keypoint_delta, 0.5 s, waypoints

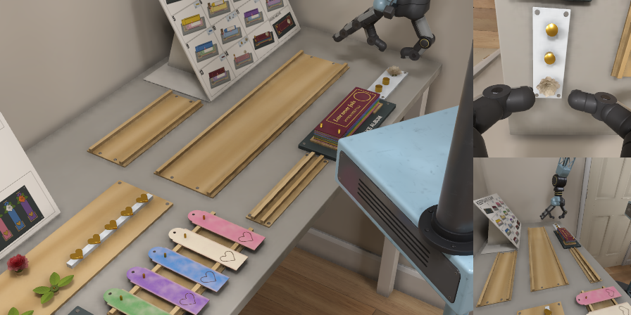R 349 782 1447, -4 100 2, -84 -5 54, 34, tips 0 -30 158, 30 125 157, 0 27 160, -30 125 157. Camera 853, 0 60 80, 100 1 0

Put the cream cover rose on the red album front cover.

R511512516496501504503501499t500500500i500500500m500500500r500500500
